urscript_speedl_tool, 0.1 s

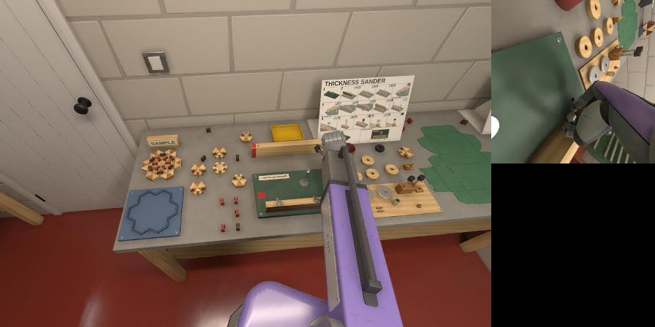R 347 784 444, -28 78 -56, 92 38 8, 5, tips 15 29 122, 15 67 123, 7 32 76, -8 28 69, -17 30 60. Base. Camera 829, 0 80 60, 100 0 0

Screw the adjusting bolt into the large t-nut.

speedl(in_tool([-0.006, 0.003, -0.006, 0.20, -0.05, -0.15]), a=5)
rq_move(225)
set_thumb([0.009, 0.009, -0.005])
set_index([0.000, 0.000, 0.000])
set_middle([0.000, 0.022, 0.036])
set_ring([0.000, 0.000, 0.000])
set_little([0.000, 0.000, 0.000])
set_base([0.000, 0.000, 0.00])
